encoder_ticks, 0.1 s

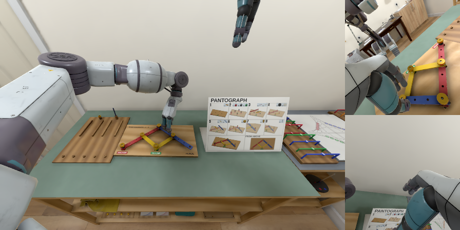R joints 137 29 -73 101 77 -105 74, 690 -13 528, 0 0 -100, 99 -11 0, 119, tips 21 -14 152, 30 130 154, 6 130 155. L joints 121 41 -107 90 124 -99 -128, 648 213 105, -1 -1 -100, 99 10 -1, 31, tips 21 -32 153, 34 -84 155, 9 -84 155. Torso joints 452. Base. Camera 211 30 570, 72 27 -63, 35 -94 0
3612,2380,1215,3201,2925,853,2887,119,21,-14,152,30,130,154,6,130,155,3429,2513,825,3072,3460,923,595,31,21,-32,153,34,-84,155,9,-84,155,452,0,0,2048

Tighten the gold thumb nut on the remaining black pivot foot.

3612,2379,1215,3200,2925,852,2886,119,21,-14,152,30,130,154,6,130,155,3424,2565,833,3066,3510,1006,742,32,22,-32,153,34,-84,155,9,-84,155,452,0,0,2048
